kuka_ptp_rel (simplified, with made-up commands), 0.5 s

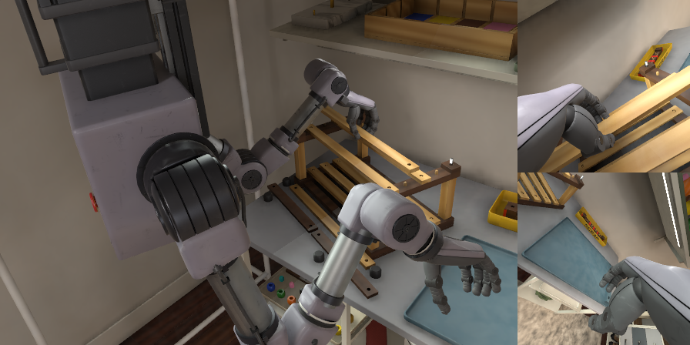R joints 7 9 139 -4 -105 -18, 420 -342 275, 7 -37 -93, 98 18 0, 52, tips 15 13 125, 24 80 126, 5 80 126, -14 80 122, -35 81 110. L joints 34 -2 96 2 -90 3, 627 246 260, 3 -8 -100, -100 -1 -3, 25, tips 15 -28 124, 22 -67 125, 5 -67 125, -13 -67 122, -32 -64 109. Torso joints 689. Base. Camera -58 -761 924, 28 79 -54, 91 -40 -11

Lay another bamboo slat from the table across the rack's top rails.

R: GRIP(52.5)
L: PTP_REL {A1 12.66, A2 0.96, A3 -28.47, A4 1.29, A5 15.65, A6 -0.67}
L: GRIP(9.8)
